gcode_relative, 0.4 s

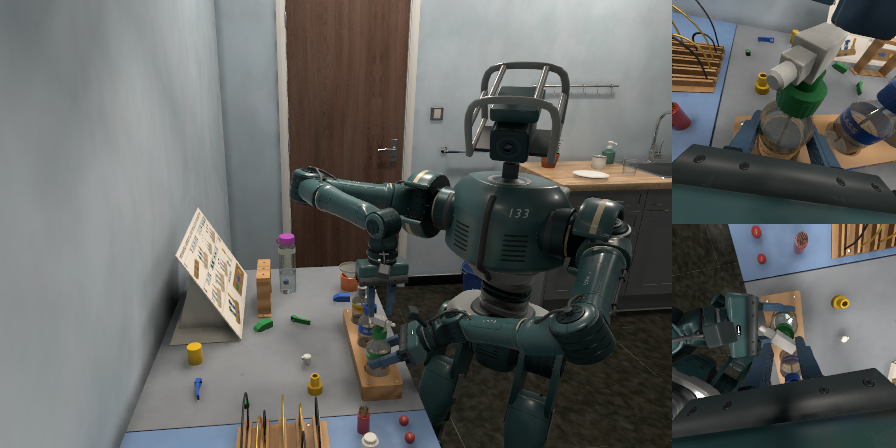R 351 -149 201, 1 1 -100, 76 -65 0, 32. L 352 -155 77, 43 -77 -47, -87 -49 1, 57. Base. Camera 1183 385 753, -74 -59 -33, -63 78 1

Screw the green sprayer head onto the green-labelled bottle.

T1 G91 G1 X-0.1 Y0.1 Z-9.6 A0.0 B-0.1 C35.4 S31.6
T2 G91 G1 X0.0 Y0.0 Z0.0 A0.0 B0.0 C0.0 S47.3
